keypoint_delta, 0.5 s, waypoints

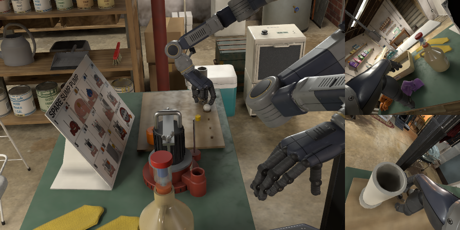R 86 764 1383, 0 100 0, 88 0 -48, 39, tips 15 20 125, 24 74 125, 6 74 126, -10 40 66, -22 39 59. L 180 477 535, -24 96 -13, 95 26 17, 96, tips 15 12 123, 21 -106 124, 4 -106 125, -13 -107 122, -28 -104 102. Base. Camera 789, -2 51 86, 100 5 0

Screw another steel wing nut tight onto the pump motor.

R500500500515500491484500509t500509500i500490500m500489500r500500499l501500500 L500500500 B500500500
